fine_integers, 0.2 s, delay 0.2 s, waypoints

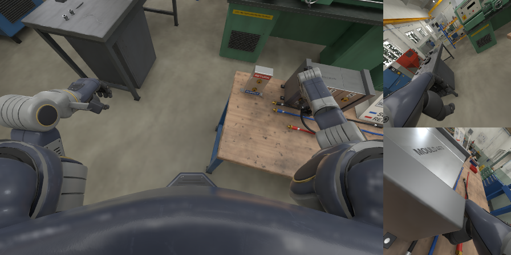R 492 -584 919, 0 1 -100, -28 -96 -1, 7, tips 15 38 123, 21 59 125, 4 60 124, -13 60 122, -28 58 109. L 385 298 1152, 20 -1 -98, -98 0 -20, 25, tips 15 -27 124, 21 -67 125, 5 -67 125, -12 -68 121, -27 -70 109. Base. Head 0 66. Camera 92 -1 1576, 41 0 -91, 0 -100 0
49250,-58375,91894,-31002,4401,-36,692,1517,3764,12276,2149,5949,12450,374,5965,12416,-1306,5986,12244,-2761,5846,10946,38451,29762,115225,-21098,21198,-2239,2544,1474,-2666,12415,2099,-6736,12539,457,-6686,12499,-1233,-6786,12134,-2735,-6973,10876,0,0,0,3,11502

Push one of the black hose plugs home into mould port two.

49252,-58444,91928,-31041,4287,-36,0,1731,5259,11729,2066,4999,12142,388,5430,12334,-1277,5554,12127,-2758,5791,10947,38459,29765,115214,-21183,21163,-2265,2469,1470,-2655,12416,2094,-6753,12537,459,-6691,12496,-1277,-6746,12139,-2713,-6900,10959,-8,7,-3,6,11492
